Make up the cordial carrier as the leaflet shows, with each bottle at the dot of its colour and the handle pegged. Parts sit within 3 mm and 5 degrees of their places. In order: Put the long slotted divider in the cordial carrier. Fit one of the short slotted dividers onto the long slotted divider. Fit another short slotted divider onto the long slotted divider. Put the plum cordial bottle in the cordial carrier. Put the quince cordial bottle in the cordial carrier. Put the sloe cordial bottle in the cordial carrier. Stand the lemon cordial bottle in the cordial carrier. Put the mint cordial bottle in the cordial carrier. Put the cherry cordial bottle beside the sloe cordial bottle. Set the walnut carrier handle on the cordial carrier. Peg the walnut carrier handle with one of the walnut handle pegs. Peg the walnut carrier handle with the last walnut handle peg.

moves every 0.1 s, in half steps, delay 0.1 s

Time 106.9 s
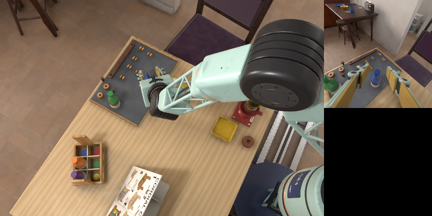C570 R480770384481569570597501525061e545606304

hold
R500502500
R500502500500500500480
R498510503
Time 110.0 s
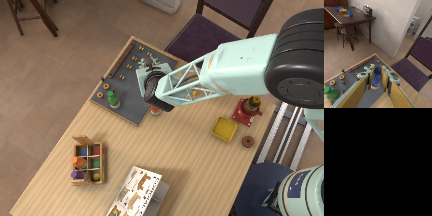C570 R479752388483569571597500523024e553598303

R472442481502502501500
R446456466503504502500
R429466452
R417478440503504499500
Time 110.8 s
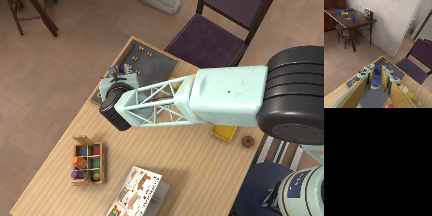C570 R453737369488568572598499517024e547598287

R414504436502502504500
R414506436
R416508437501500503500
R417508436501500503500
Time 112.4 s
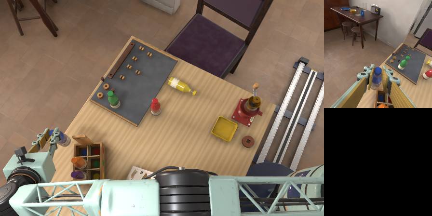C570 R388754310495568573600499508024e506658252

R524536463
R542526480
R545520489497502498500
R539512497
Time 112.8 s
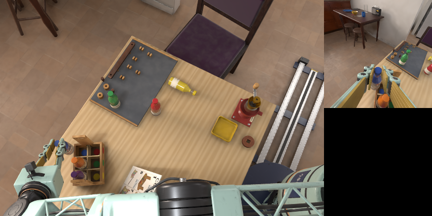C570 R394762303492566575600502509024e506657246

R528508500
R515502502
hold
hold
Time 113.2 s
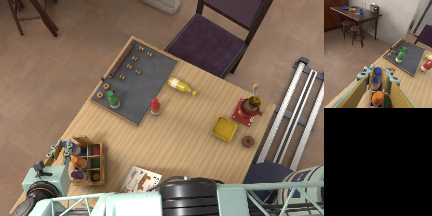C570 R399763303494567574600500508024e508652247

hold
hold
R509504501
R517508503
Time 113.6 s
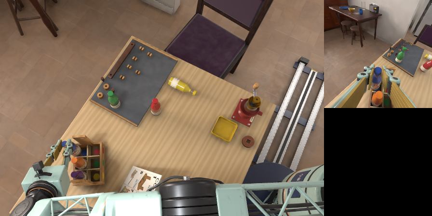C570 R399763303494567574600500507024e508652247

R518512506501500498500
R517516503
R511522502
R504524500
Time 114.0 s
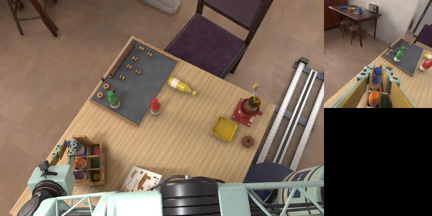C570 R402767304495567574600499508024e509650247

R500528500
R500534500
R500538500
R500540500
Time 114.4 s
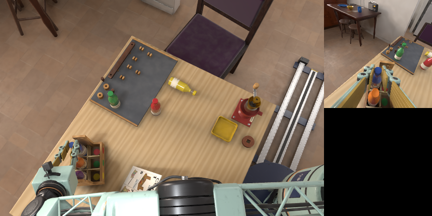C570 R402774304495567574600499507024e507654247

R500532500
R501522498
R501514498
R500510500
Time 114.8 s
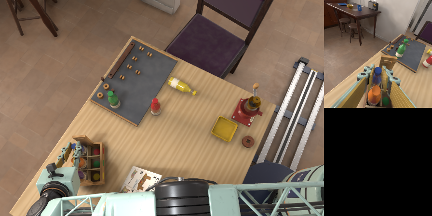C570 R402780304495567574600499507024e505659247

R500506500
hold
hold
R500500500500500500510
hold
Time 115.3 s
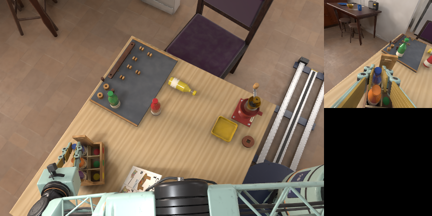C570 R402781304495567574600499507024e505660247

hold
hold
hold
hold
R500484500
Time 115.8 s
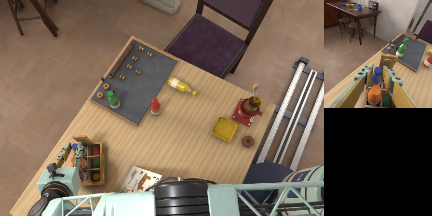C570 R402781304495567574600499507034e505660247

R500468500
R500456500501496498500
R502454501503492495500
R507446504508486491500
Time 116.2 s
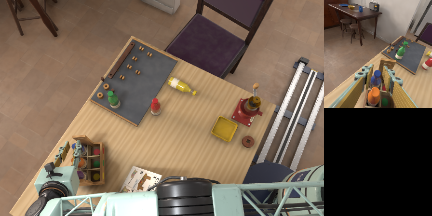C570 R402775304494567574600498510034e507656247

R514440508514478485500
R522442513516476481500
R529448517517476480500
R535458520516478477500
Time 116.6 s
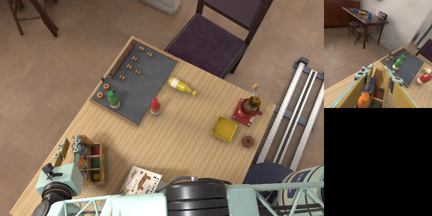C570 R406762306488561579596486525034e511645246

R538464522517480475500
R540474523515480474500
R540480523515480474500
R540484523515480474500
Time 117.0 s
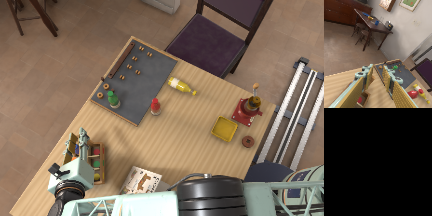C570 R414756311484554583586466539034e516634246

R540488523513482473500
R540492523513482473500
R540494523513482473500
R538496522513480473500
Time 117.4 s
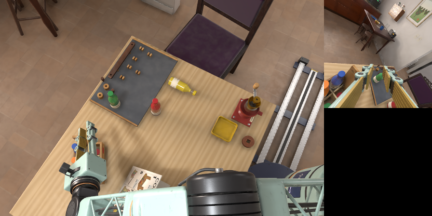C570 R423753316480548585570446547034e520627248

R538496522513480473500
R538498522513482473500
R538502522512482472500
R537502524512482472500
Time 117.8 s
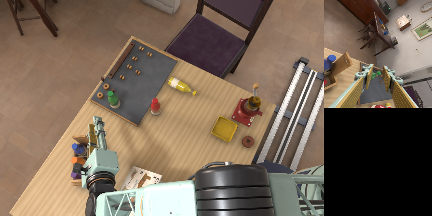C570 R431753320475544586550429550034e523622250

R538500522512482472500
R536502521511480474500
R536504521511480474500
R536506521512480472500
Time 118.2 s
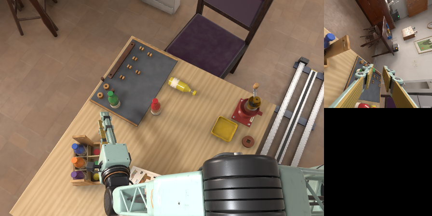C570 R439753325469542586526417550034e526618253

R535506520512480472500
R536506521511482474500
R536506521509482473500
R535508523510480471500
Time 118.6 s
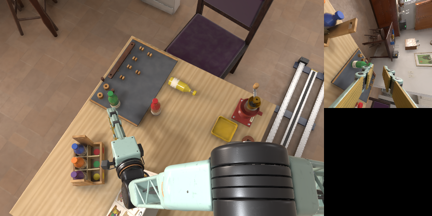C570 R447754330464541584501410544034e529614257

R537508524509480473500
R538508522509480473500
R537510519509478473500
R536510521509478473500
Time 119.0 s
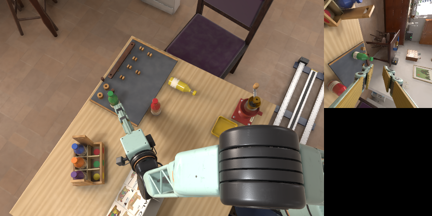C570 R455756334459542581476410535034e532611263

R537512524509480473500
R538510522509480473500
R538510522508478475500
R540512523508478475500
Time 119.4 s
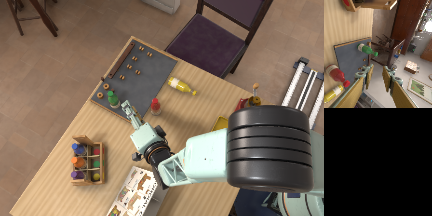C570 R463758339455545577453415523034e535608269

R541514524509478473500
R540516523507476472500
R541514524506476474527
R541514524508478475500
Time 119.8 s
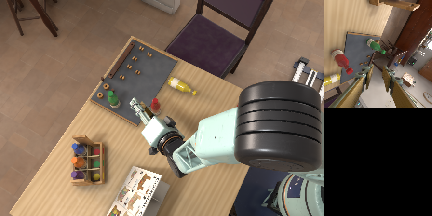C570 R471761344451550572434425507034e538605277

R541516524508476475500
R542518527508476475500
R544518528507476476500
R545520526507474476500
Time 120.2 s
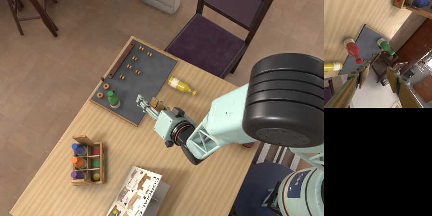C570 R481765350448554566422439489061e542603287

R547520527505474475500
R548520528505474475500
R548520528507474476500
R550524529507474476500
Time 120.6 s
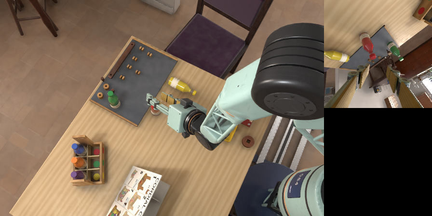C570 R491769355446560559416455470061e548601299

R550524529506472478500
R554526531506472478500
R555528532506472478500
R557530533505472480500
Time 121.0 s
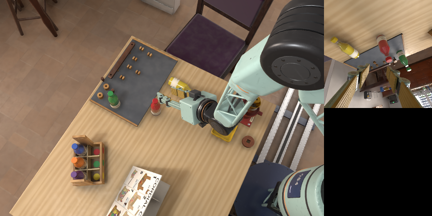C570 R502775362445566552418471450061e554601312

R559532534505472480500
R562536536507470481500
R564542537507470481500
R569546540504470481500
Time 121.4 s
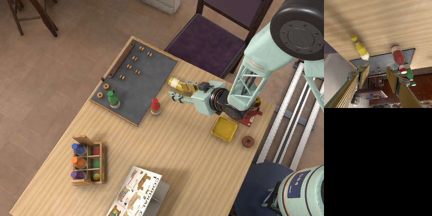C570 R515782369445571544428487432061e562603328

R571550541503470483500
R569556540503470483500
R562560536504474486500
R543550525502480489500
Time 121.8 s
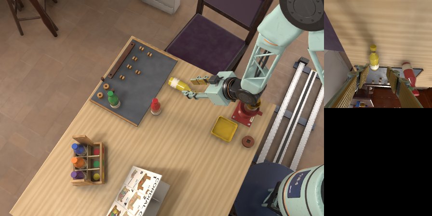C570 R529793378446577535444498417061e572609348

R524538514500488493500
R507520504
hold
R500500500500500500500
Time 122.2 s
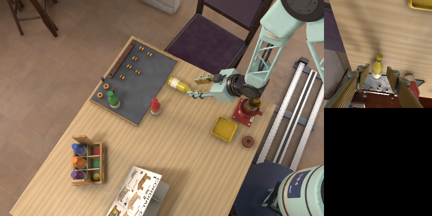C570 R534800381446578531451500413061e577616359

hold
R500500500
R499502497498500499480
R501512498
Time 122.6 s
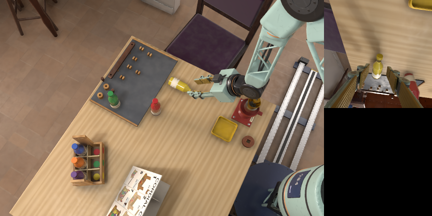C570 R534800381446578530451500413061e577616359

R500526500
R500538500
R501542498
R501536498
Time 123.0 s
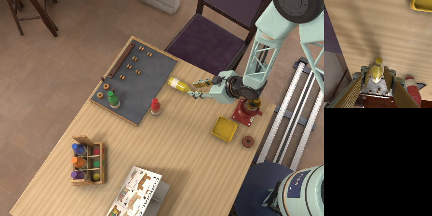C570 R534806380446579530451500413041e575621361

R501528498
R500520500
R502514501
R502508501
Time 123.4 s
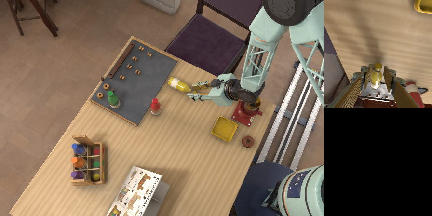C570 R534812380446579530451500413041e572628365

hold
hold
R500500500500500500481
hold
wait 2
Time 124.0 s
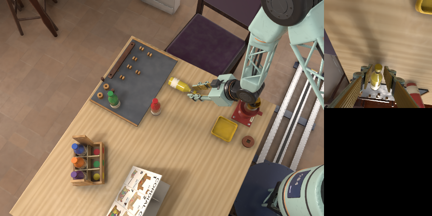C570 R534813380446579530451500413041e572629365

hold
hold
hold
R500500500500500500497
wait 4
R501480498
R503458499
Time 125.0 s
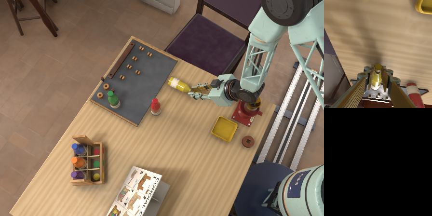C570 R534813380446579530451500413024e572629365

R500436500
R494424503
R482418508
R472420516
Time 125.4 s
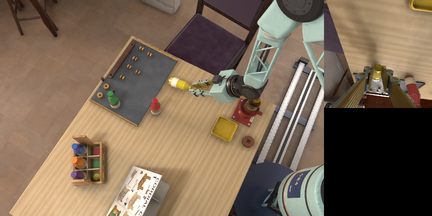C570 R534801381446579530451500413024e577616359

R461436523
R452450527
R444466532
R440478535
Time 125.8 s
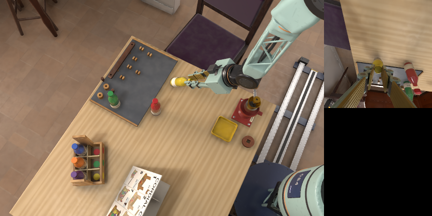C570 R526787385447579529451500413025e581602348

R444488532
R453496526
R464502518
R473504514
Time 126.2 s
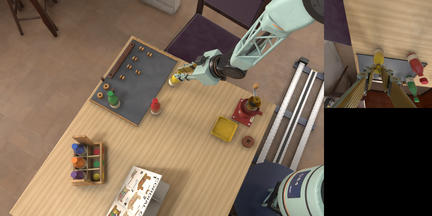C570 R514783392447580529451500413025e579601345

R482506511
R487506506
hold
R497504501
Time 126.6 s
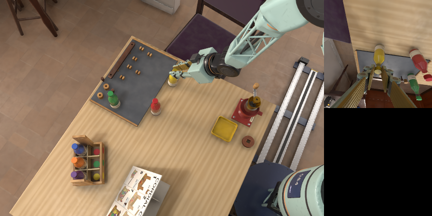C570 R510783394446579530451500413024e577603345

hold
R500504500500500500490
hold
hold
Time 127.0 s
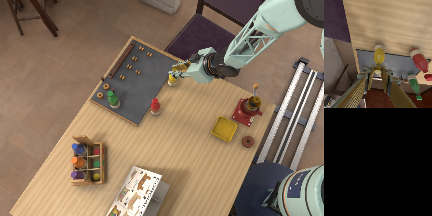C570 R509783395446579530451500413024e577603345

hold
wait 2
R501488498
R498474499
R481466505500496500500
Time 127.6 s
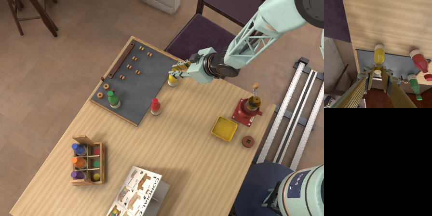C570 R509783394446579530451500413024e577603345

R458466508500490500500
R435462497500482500500
R420452479502476501500
R415452460502474501500
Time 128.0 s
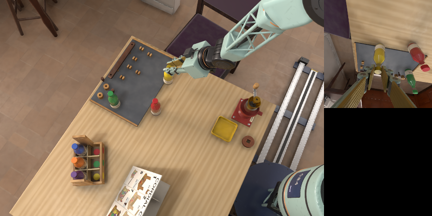C570 R501776395445580525458500409024e578599341

R417456444501470503500
R423460430500468504500
R428466421500464504500
R434472415501462503500
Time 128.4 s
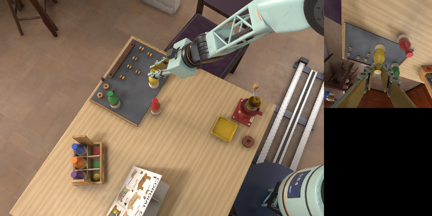C570 R484767384442580514477501403024e575595333

R440474412499462502500
R443478411496462502500
R446480410496462502500
R447484411499460502500
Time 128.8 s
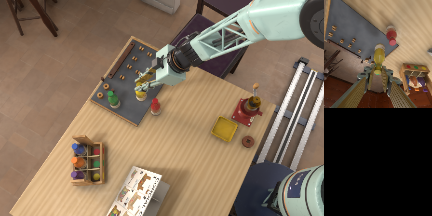C570 R470761365441581498504501400024e571594326

R448486410499460502500
R451488409497462501500
R454488408496462502500
R453490406498462503500
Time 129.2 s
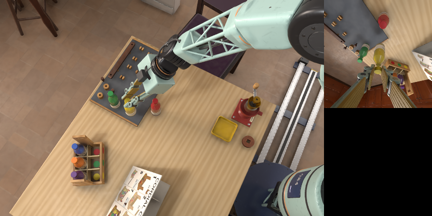C570 R459758346445581482532501405024e565596321

R453492406498462503500
R451494405497462501500
R451496405497462501500
R451500402499464502500
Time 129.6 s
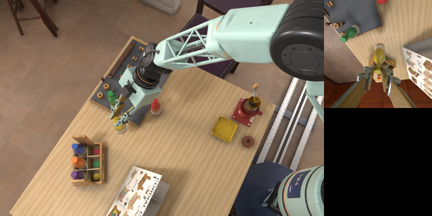C570 R449756326452581467557500418024e557600315

R452500400498466503500
R452502400498466503500
R450508404498468503500
R449512408496472502500
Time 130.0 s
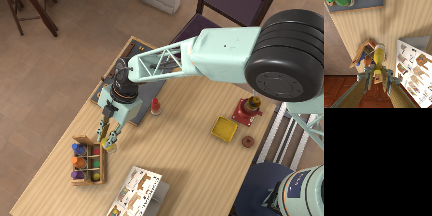C570 R438757305464582455577499436024e546606308

R451514413496476502500
R457516431498480503500
R464516447498486503500
R473514466498492503500
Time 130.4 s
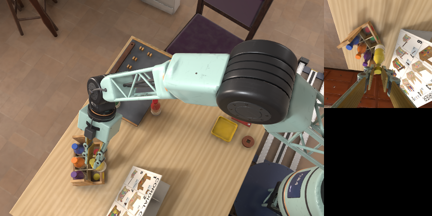C570 R428760287474582449588498453024e535616300

R483512478498496503500
R493506489
hold
hold
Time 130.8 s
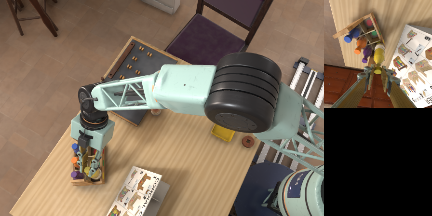C570 R423763281475581447590499457024e531620298

hold
R492504498
R484510495
R480516495
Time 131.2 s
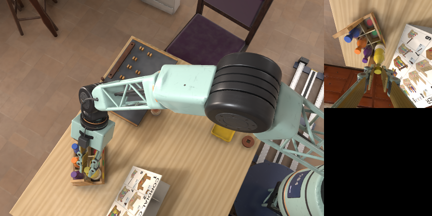C570 R423763281475581447590499456024e531620298

R483516497
R489520498
R496522500
R500526500
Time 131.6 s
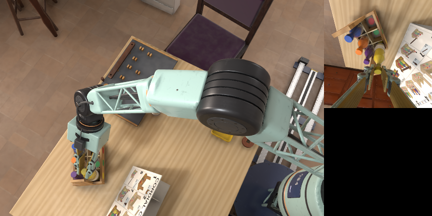C570 R419768280475581447590499457024e528625298

R502532501500500500500
R500538500
R500540500
R500534500
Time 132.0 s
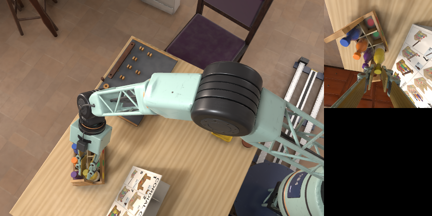C570 R419775280475581447590499457024e525629298

R501524503
R502516501
R500510500
R500504500
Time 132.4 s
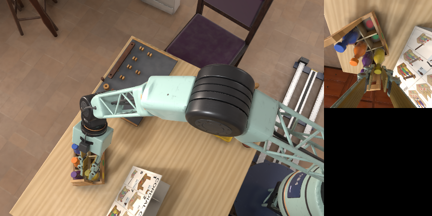C570 R419781280475581447590499457024e524633299

hold
hold
hold
R500500500500500500510
hold
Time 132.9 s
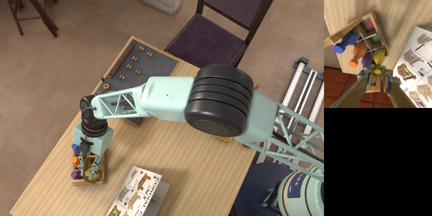C570 R419782280475581447590499457024e523633299

hold
hold
hold
hold
R500484500
